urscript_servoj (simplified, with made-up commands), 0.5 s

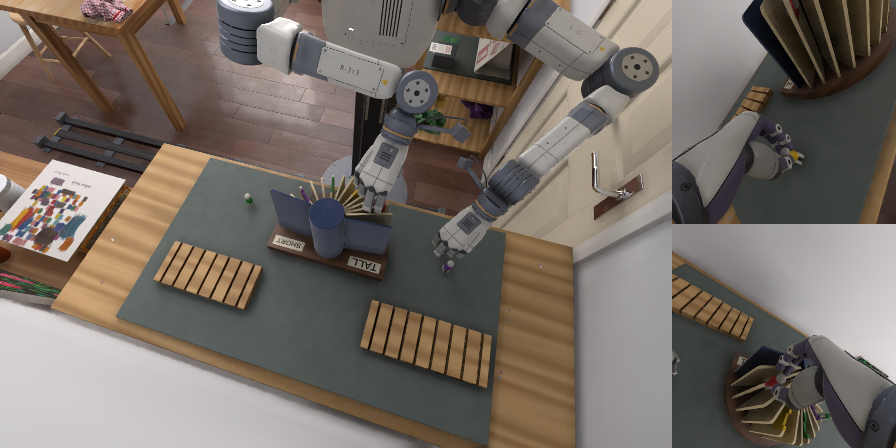R joints 101 -4 -99 86 63 -93 104, 545 112 1083, 4 -4 -100, 97 -25 5, 20, tips 15 29 124, 24 64 126, 6 65 126, -10 40 65, -21 40 59. L joints 61 69 -78 105 76 -41 0, 531 292 926, 0 0 -100, -81 59 0, 5, tips 15 -38 124, 24 -57 125, 6 -58 125, -10 -40 62, -21 -40 56. Torso joints 757. Base. Camera 910 128 1678, -43 -13 -89, -27 96 -1
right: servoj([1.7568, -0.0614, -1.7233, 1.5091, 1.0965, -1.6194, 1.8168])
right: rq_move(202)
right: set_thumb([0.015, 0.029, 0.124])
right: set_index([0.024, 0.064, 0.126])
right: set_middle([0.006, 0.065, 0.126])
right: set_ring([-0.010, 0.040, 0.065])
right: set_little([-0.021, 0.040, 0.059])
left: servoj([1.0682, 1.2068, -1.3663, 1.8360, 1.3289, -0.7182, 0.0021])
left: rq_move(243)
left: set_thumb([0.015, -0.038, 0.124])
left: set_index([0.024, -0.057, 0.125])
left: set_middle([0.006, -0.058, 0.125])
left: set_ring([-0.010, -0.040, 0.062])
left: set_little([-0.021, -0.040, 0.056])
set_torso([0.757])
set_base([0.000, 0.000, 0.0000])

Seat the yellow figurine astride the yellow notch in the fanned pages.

right: servoj([1.7640, 0.0721, -1.6170, 1.6471, 1.0904, -1.6818, 1.7423])
right: rq_move(186)
right: set_thumb([0.015, 0.026, 0.124])
right: set_index([0.024, 0.067, 0.126])
right: set_middle([0.006, 0.068, 0.126])
right: set_ring([-0.010, 0.040, 0.066])
right: set_little([-0.021, 0.039, 0.059])
left: servoj([1.1438, 1.2171, -1.3186, 1.9089, 1.3938, -0.8357, -0.0174])
left: rq_move(255)
left: set_thumb([0.016, -0.047, 0.122])
left: set_index([0.023, -0.052, 0.124])
left: set_middle([0.006, -0.054, 0.123])
left: set_ring([-0.009, -0.041, 0.057])
left: set_little([-0.021, -0.041, 0.052])
set_base([0.000, 0.000, 0.0001])
